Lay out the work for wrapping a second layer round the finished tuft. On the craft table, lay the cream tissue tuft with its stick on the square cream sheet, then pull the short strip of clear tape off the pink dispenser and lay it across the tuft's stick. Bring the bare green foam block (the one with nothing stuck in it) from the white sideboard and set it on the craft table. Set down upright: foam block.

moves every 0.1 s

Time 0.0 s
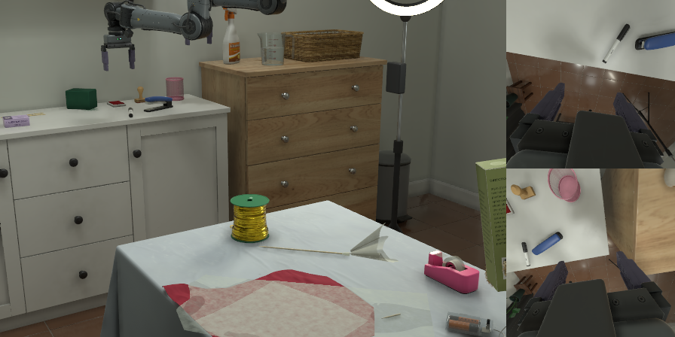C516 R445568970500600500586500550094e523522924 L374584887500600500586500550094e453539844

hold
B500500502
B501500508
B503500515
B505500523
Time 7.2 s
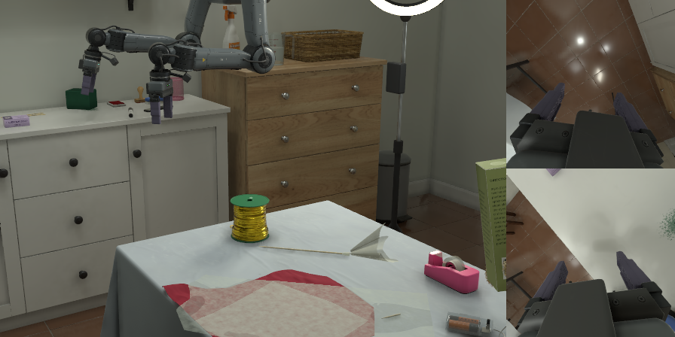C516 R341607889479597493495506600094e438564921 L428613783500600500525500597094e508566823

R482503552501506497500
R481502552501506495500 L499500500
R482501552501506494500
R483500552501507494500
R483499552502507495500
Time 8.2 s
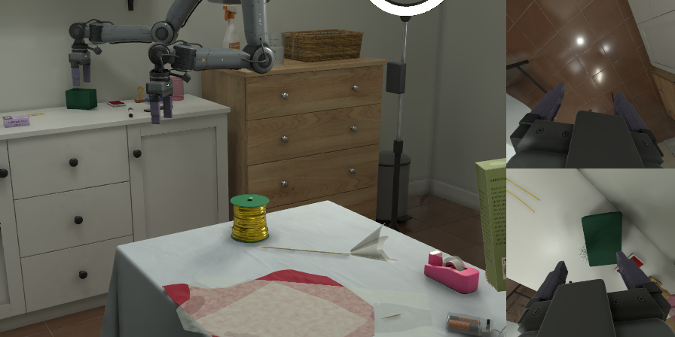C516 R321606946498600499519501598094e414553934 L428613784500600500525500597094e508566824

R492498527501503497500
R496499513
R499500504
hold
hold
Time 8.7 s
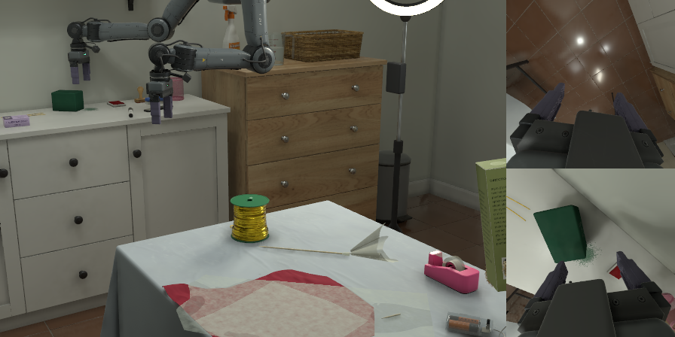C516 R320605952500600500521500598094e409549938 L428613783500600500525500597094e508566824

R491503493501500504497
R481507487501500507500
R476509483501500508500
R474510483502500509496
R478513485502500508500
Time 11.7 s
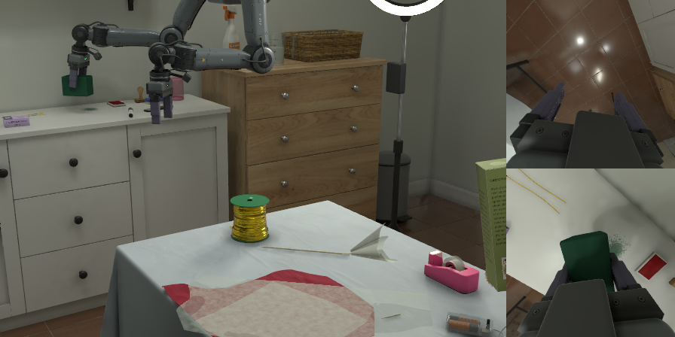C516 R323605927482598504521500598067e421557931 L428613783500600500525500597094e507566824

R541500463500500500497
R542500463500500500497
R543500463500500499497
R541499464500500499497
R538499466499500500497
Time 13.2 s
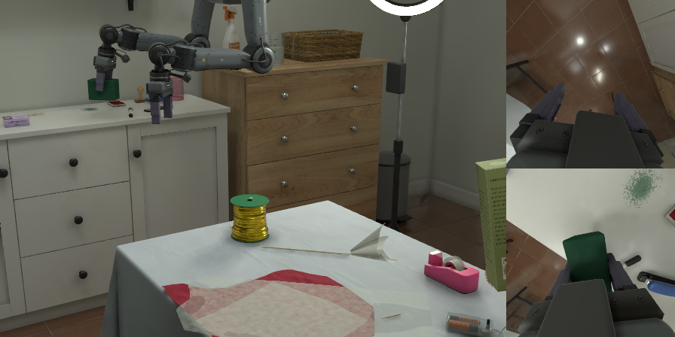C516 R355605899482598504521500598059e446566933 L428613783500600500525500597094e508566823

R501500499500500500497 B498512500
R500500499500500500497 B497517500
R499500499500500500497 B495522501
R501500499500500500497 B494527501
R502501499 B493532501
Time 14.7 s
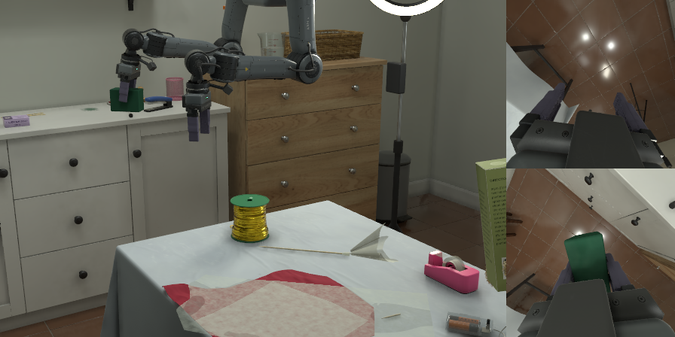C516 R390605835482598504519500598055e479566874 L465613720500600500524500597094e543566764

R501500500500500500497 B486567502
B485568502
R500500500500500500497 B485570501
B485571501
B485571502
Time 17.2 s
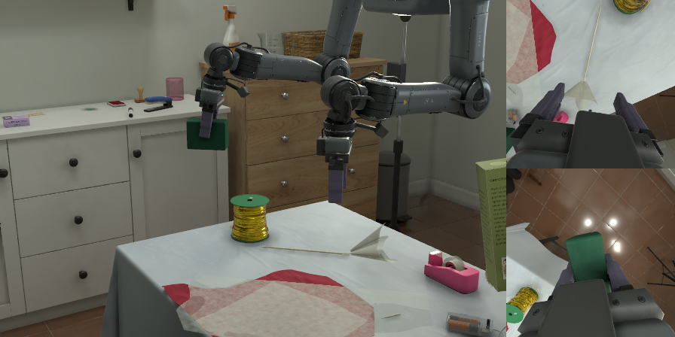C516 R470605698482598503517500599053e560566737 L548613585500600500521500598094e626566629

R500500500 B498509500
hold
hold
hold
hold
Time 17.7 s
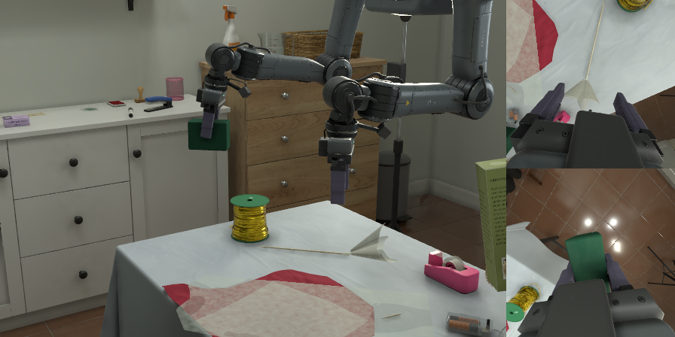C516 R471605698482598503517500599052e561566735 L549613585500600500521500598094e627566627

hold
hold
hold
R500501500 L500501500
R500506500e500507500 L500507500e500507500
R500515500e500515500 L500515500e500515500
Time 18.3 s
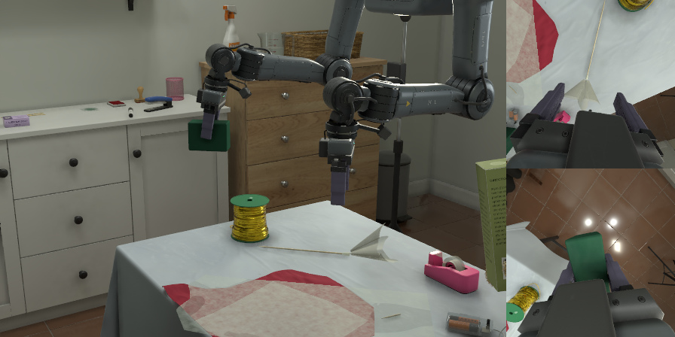C516 R471606697482598503517500599052e561567734 L549614584500600500521500598094e627567627

R500522500e500520500 L500521500e500520500
R500525500e501521500 L500525500e501520499
R500523500e501520500 L500523500e501520499
R500520500e500520500 L500520500e501520500
R500520500e500520500 L500520500e500520500
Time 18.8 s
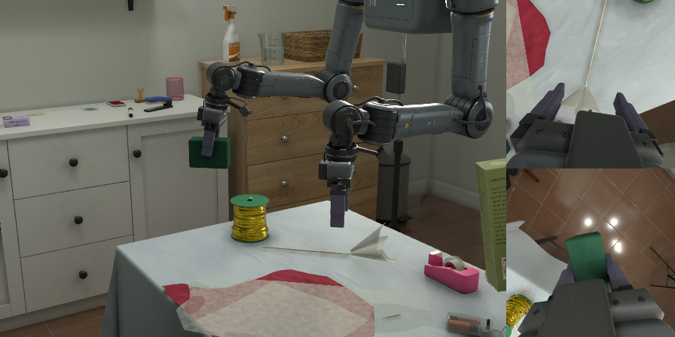C516 R471619697482598503517500599052e561578734 L549627584500600500521500598094e627578627

R500519500e500520500 L500519500e500520500
R500515500e499520500 L500515500e499520502
R500507500e499514500 L500507500e498514502
L500501500
hold
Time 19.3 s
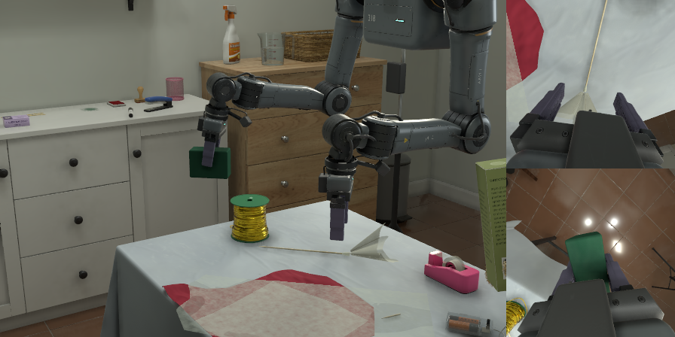C516 R471625697482598503517500599052e561586734 L549633584500600500521500598094e627587627

hold
hold
L494507500500501500460
L487514499500503500460
L484518499500504500460
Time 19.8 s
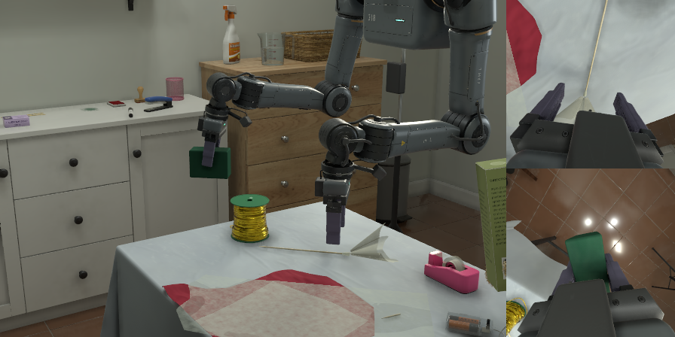C516 R471625697482598503517500599052e561586734 L546636584500600500523500597093e625587625

L484520499500503500500
L490519499500502500460
L496517500500501501464
L499514501
L501510500
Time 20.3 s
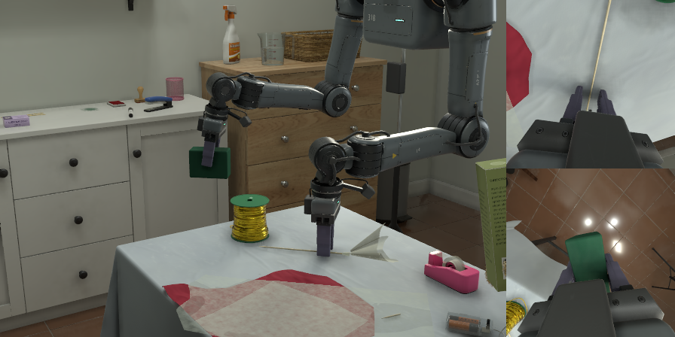C516 R471625697482598503517500599052e561586734 L541646584500600500527500596028e624587620

hold
L500504500
L500504500500500500471
hold
L501504500
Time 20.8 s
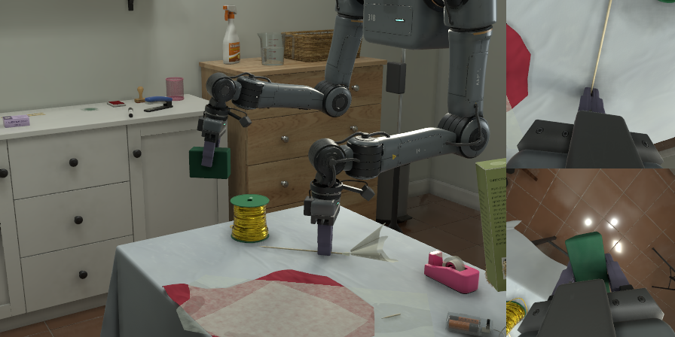C516 R471625697482598503517500599052e561586734 L541646584500600500527500596002e623587620

hold
hold
hold
L501493500
L501482498
L498474493
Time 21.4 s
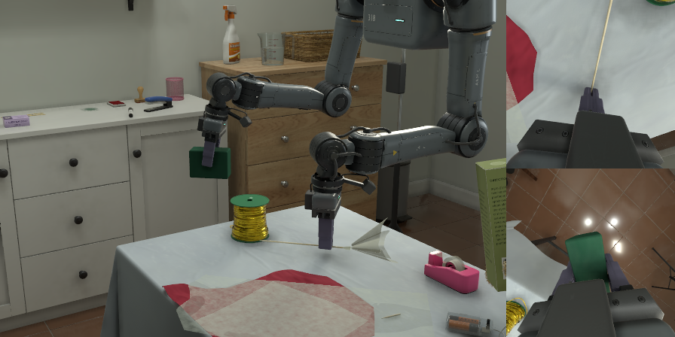C516 R471625697482598503517500599052e561586734 L541641583500600500527500596002e623587621

L495474486500499500500
L492480474500497499500
L489487463500496499500
L486494455500495500500
L485498451500495500500
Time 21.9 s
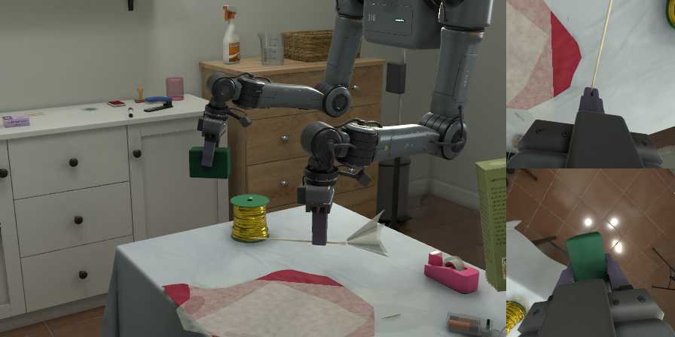C516 R471625697482598503517500599052e561586734 L535633565500600501520499598002e610587617

L485499449499495500500
L485499449499495500500
L486499449499495500500
L486499450500495501500
L485499450500495501500
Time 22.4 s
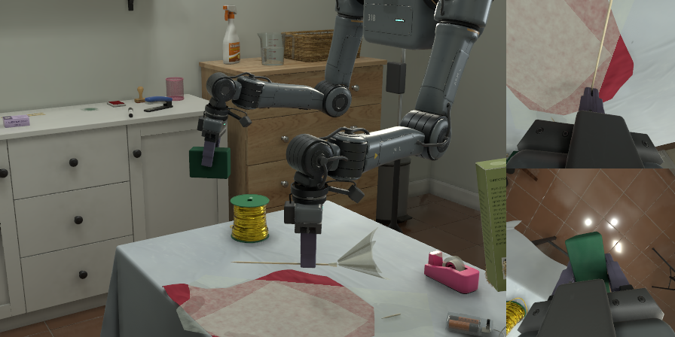C516 R471625697482598503517500599052e561586734 L527633537500600501511499599002e595583598

L485499450499495500500
L485499449499496500500
L486500451499496500500
L488504460499496500500
L491510470500497501500
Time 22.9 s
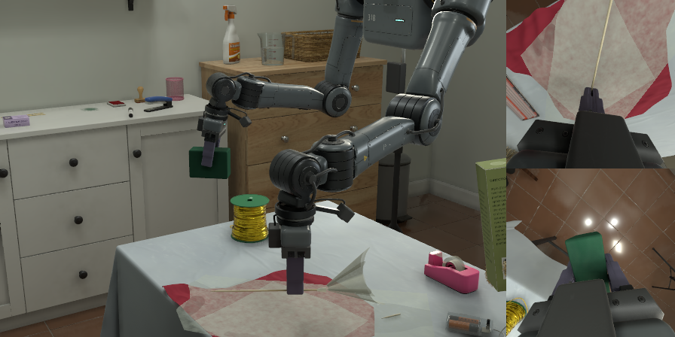C516 R471625697482598503517500599052e561586734 L519634511500600500503500600002e583569576

L495515484500498501500
L498516494
L500511499
hold
hold
hold
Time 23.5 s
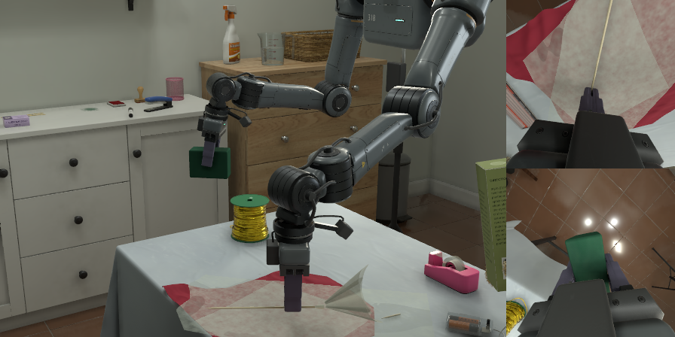C516 R471625697482598503517500599052e561586734 L519639508500600500501500600002e581564571

hold
hold
L500501501
L499501501
hold
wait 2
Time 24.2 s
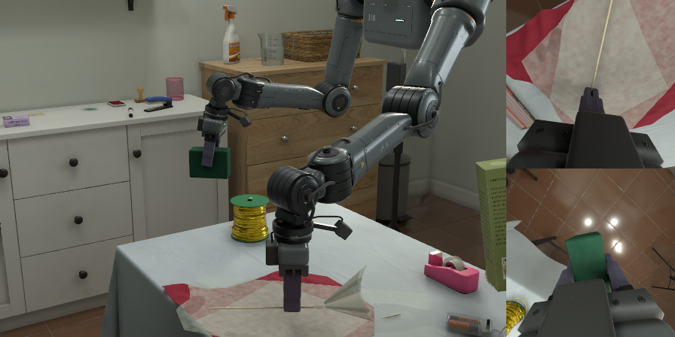C516 R471625697482598503517500599052e561586734 L518639508500600500501500600002e580564571

L501507500
L501514499
L500514499
L500509499500500500540
L500505500500500500540
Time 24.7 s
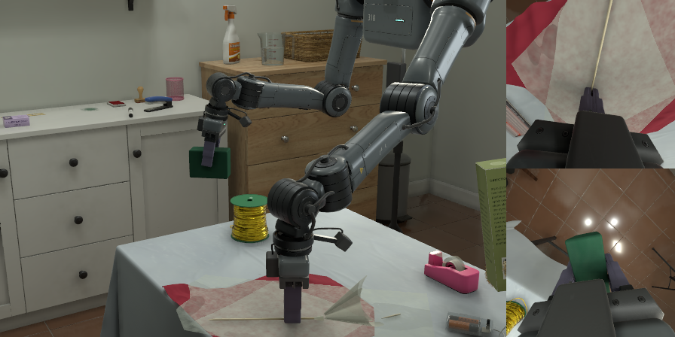C516 R471625697482598503517500599052e561586734 L519645508500600501501499600002e579562569

L500502500499500500540
L500500500499500500540
L500500500500500500540
L500500500501500500539
R500500500
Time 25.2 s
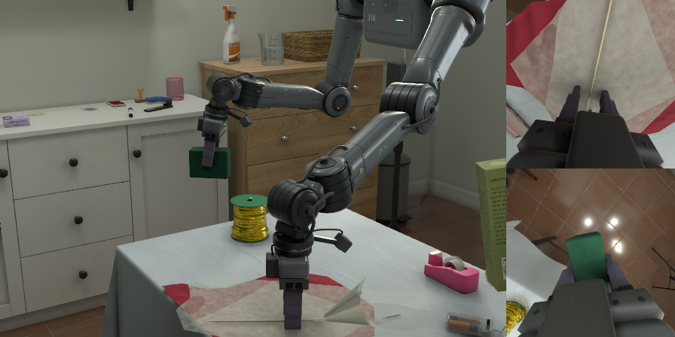C516 R471625697482598503517500599052e561586734 L518645508500600500501500600042e579562569

hold
hold
hold
hold
hold
hold
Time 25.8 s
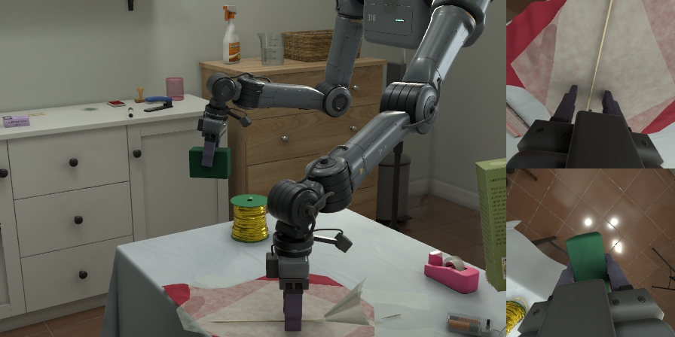C516 R471625697482598503517500599052e561586734 L519645508500600500501500600049e579562569

hold
L500489500
L501477501
L507469505
L515464510
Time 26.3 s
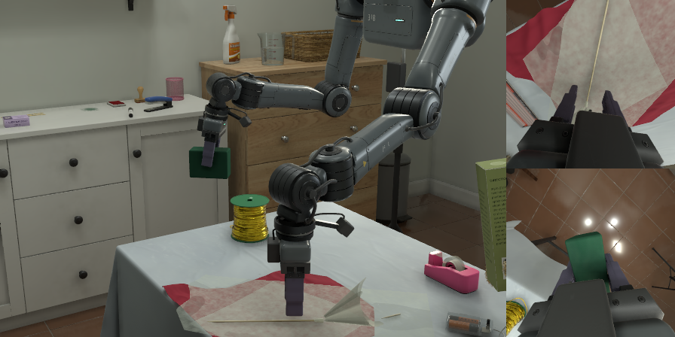C516 R471625697482598503517500599052e561586734 L520636509500600500501500600049e582566572

L524464514
L530468517500501499500
L536477520498508496500
L541485522496515493500
L545494523496519490500
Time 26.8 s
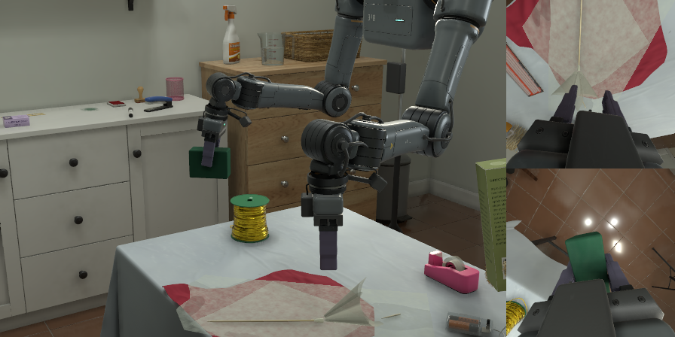C516 R471625697482598503517500599052e561586734 L537620519504600496513503599049e594579587

L547500524495521489500
L547502524495522489500
L547502524495523489500
L546502524495523489500
L546501523495522489500
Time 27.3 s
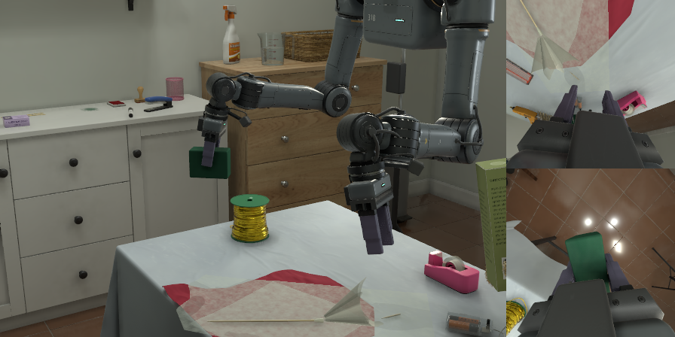C516 R471625697483598503517500599052e561586734 L563621532520596480554507584049e616586600

L546501523495522489500
L545501523495521490500
L543503522495520490500
L540504520495518491500
L534506517497511495500
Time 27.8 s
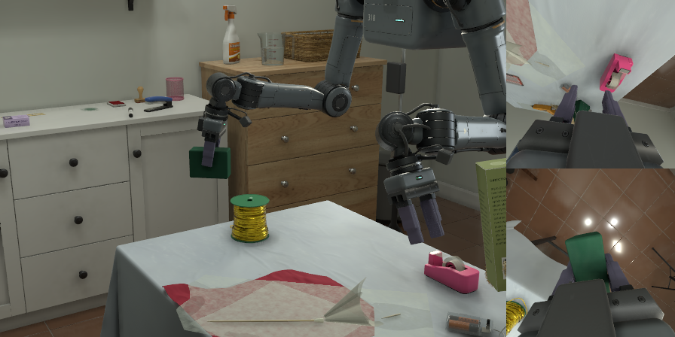C516 R471625697483598503517500599052e561586734 L588622544526588460583501556049e647582609

L527508514
L521508512
L516508510
L509505506
hold
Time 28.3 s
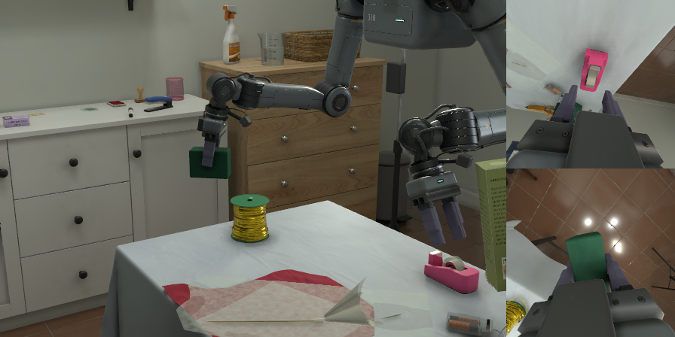C516 R471625697483598503517500599052e561586734 L599625550525588459585500553049e661576610

hold
hold
L500506500500501500481
L499512500500502500500
L498513500
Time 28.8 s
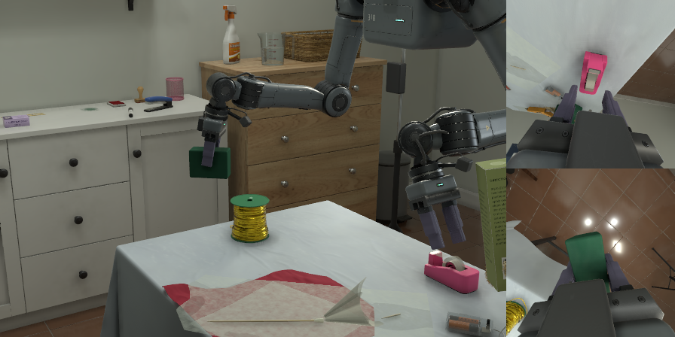C516 R471625697482598503517500599052e561586734 L598628550525588459585500552049e663575607

L498511500
L499510501
L500509501
L500505500
L500502500
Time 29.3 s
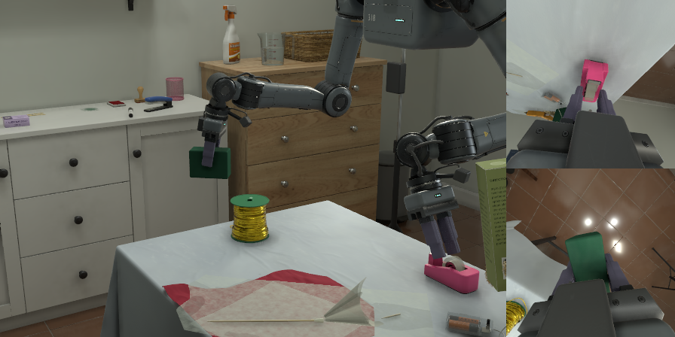C516 R471625697482598503517500599052e561586734 L598633550525588459585500552030e664573601

hold
L501500500500500500485
hold
hold
hold
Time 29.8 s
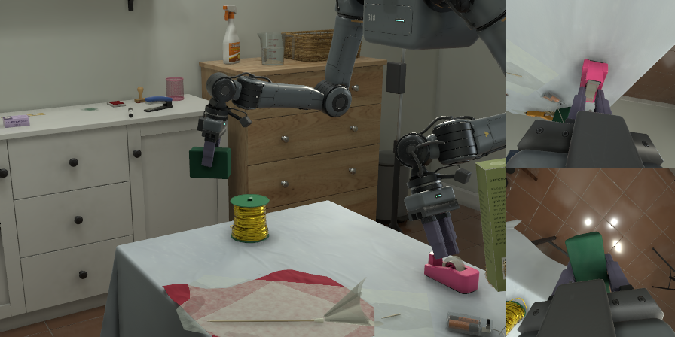C516 R471625697482598503517500599052e561586734 L598633550525588459585500552018e664573601

hold
hold
L500500500500500500496
hold
hold
L500494500
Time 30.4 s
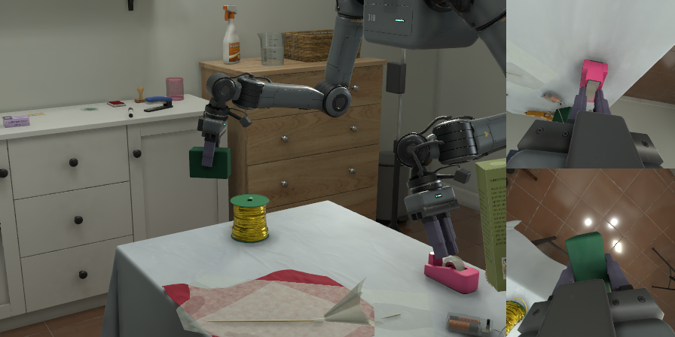C516 R471625697482598503517500599052e561586734 L598633550525588459586500552018e664573601

L499486500
L497477499
L493472496500501499500
L478480488500505499500
L463491480500508500500
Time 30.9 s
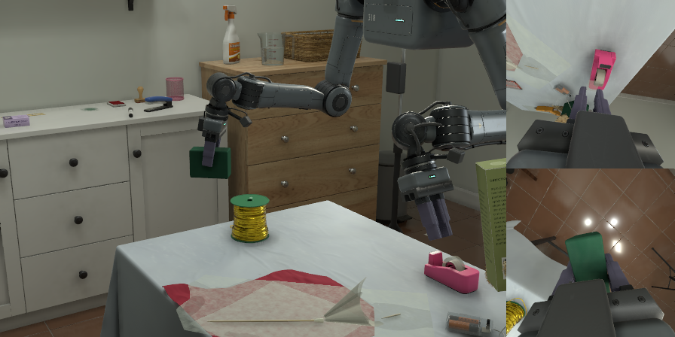C516 R471625698482598503517500599052e561586734 L591622547523588458588500547018e656579611

L455497474500510500500
L452500473500511500500
L451502473500511501500
L451502473500511501500
L451502473500511500500
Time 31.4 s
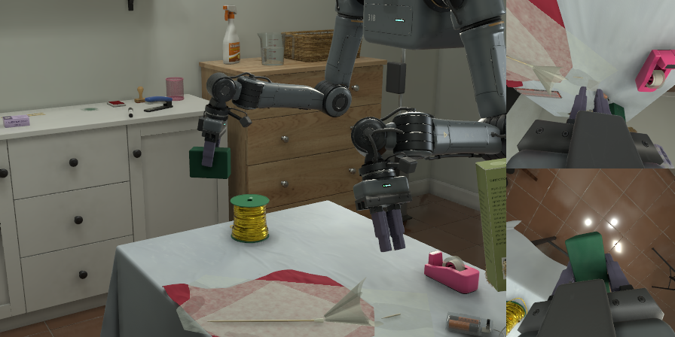C516 R471625697482598503517500599052e561586734 L564623532514588454596499529018e636583593

L452501474499511500500
L451501474500510501500
L451502474500510501500
L451502475500511501500
L452503475500511501500
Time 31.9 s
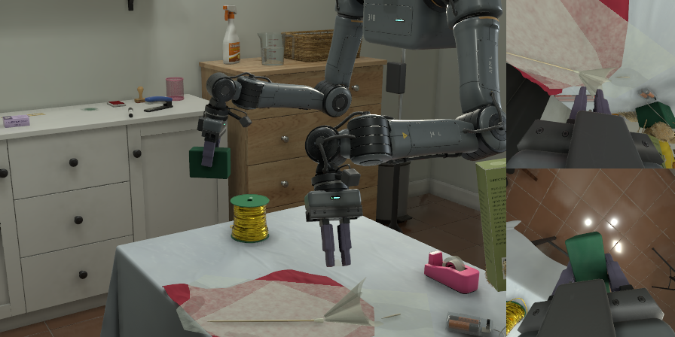C516 R471625697482598503517500599052e561586735 L537624517505588452600499509018e617576572

L456506477500510501500
L461510479500509501500
L468514483
L474516487
L477519490501501500500
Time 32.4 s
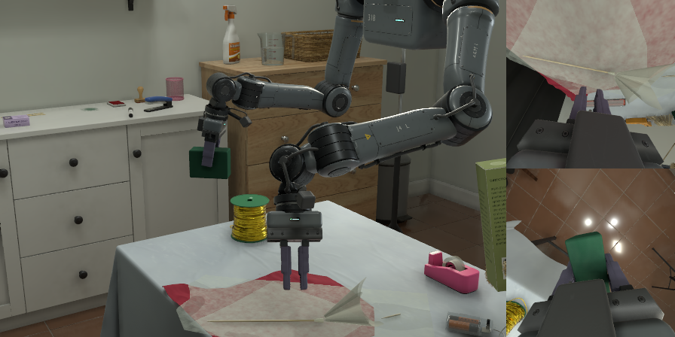C516 R471625697482598503517500599052e561586734 L518630507500588452600500499018e601564559

L479520490
L481519491
L485516494
L492509498499500501500
L498503500
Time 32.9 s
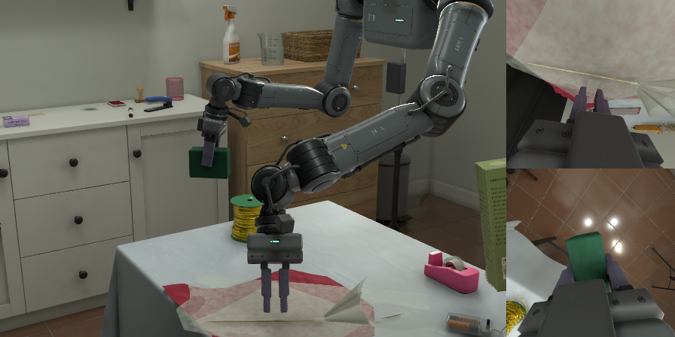C516 R471625697482598503517500599052e561586734 L511638503499588452600500499018e589559559

hold
hold
L500505500
L500510500
L501510500
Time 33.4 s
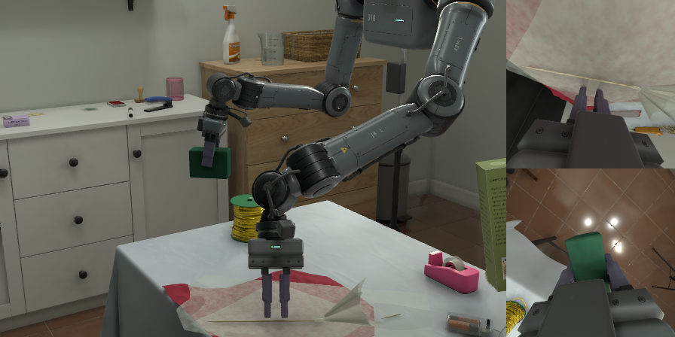C516 R471625697482598503517500599052e561586734 L511641503499588452600500499018e588559560

L501507500
L501506500
L500505500500500500512
L499503500
hold
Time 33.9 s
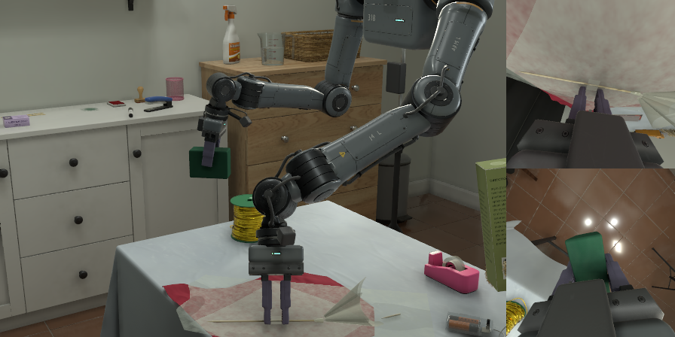C516 R471625697482598503517500599052e561586734 L511643503499588452600500499027e587559560

L500500500
hold
hold
hold
hold
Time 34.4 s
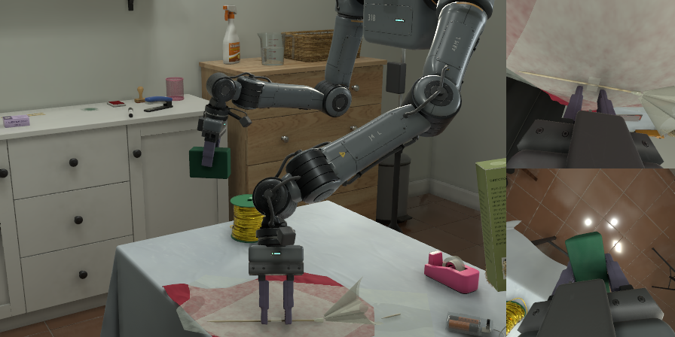C516 R471625697482598503517500599052e561586734 L511643503499588452600500499030e587559560

hold
L501500499
hold
hold
hold
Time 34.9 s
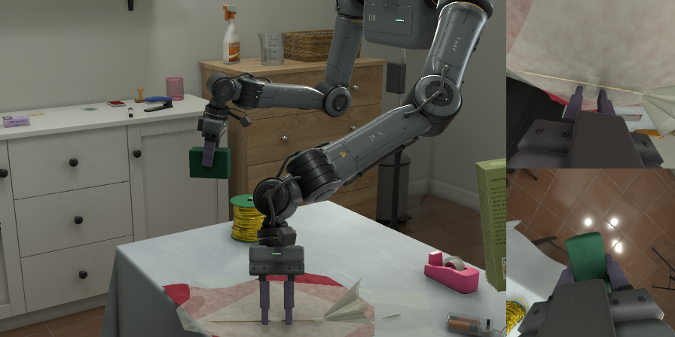C516 R471625697482598503517500599052e561586734 L512643503499588452600500499030e587559560

hold
R509500493 L500490500
R520500485 L500480500500500500540
R532501477 L502474501500500500540
R539500472 L503470503501500500540
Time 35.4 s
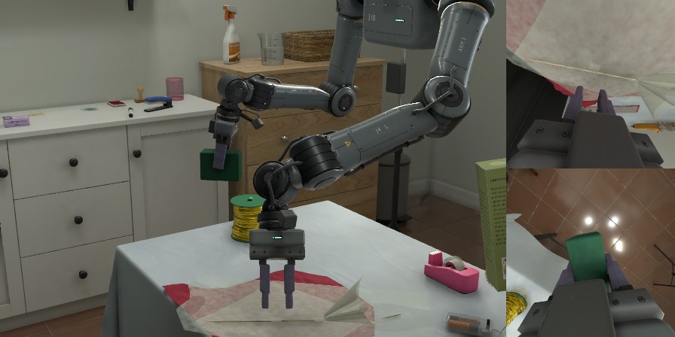C516 R482625689482598503517500599052e564586737 L512634503499588452600501499032e591559559

R543500470 L504465505501500499540
R543500469 L505465505500500499540
R543500469 L504471504500500500540
R543500469 L503479503
R542500469 L501489502
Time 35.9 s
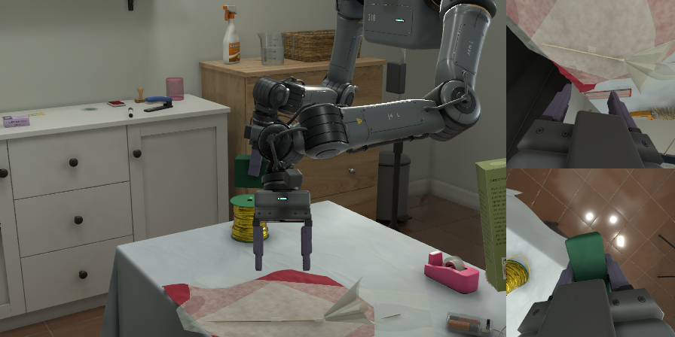C516 R506625672482598503517500599052e566586744 L514618505499588452600500498070e595561558

R542499468
R543499468 L500500500
R543500469
R542500469
R542500468
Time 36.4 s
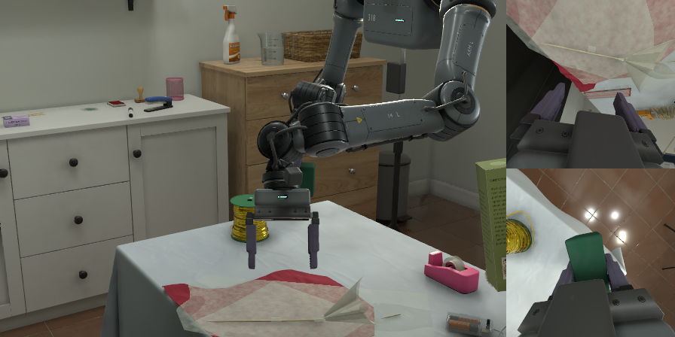C516 R530625655482598503517500599052e559585741 L514618505499588452600500499093e595562559

R543500468
R541500470
R531505477
R519512486
R509519494
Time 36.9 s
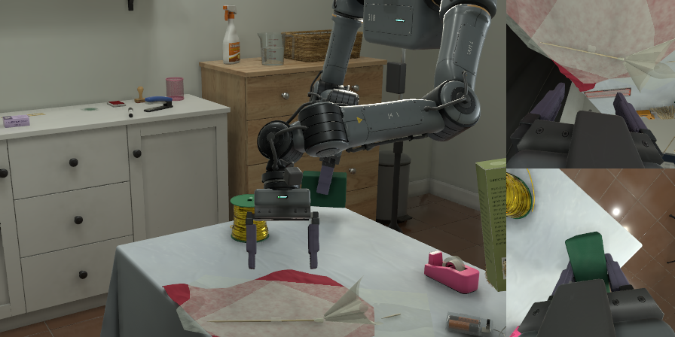C516 R546629642482598503517500599052e557585730 L514618505499588452600500499093e595562559

R503522498
R501519500
R500513500500500500540
R499506500500500500540
R499502500500500500540
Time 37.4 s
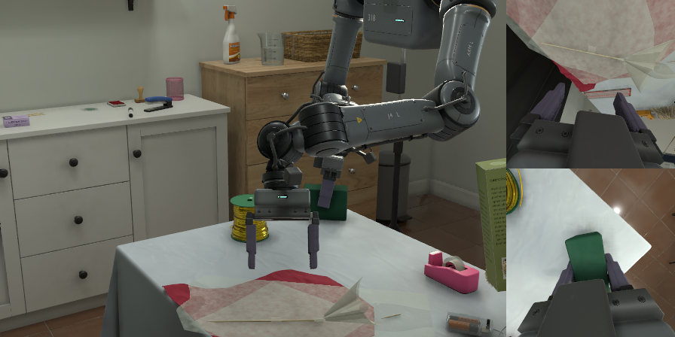C516 R547636642482598503517500599052e559586730 L514618505499588452600500499093e595562559

R500500500500500500540
R500500500500500500540
R500500500499500500534
hold
R500500501500500500500
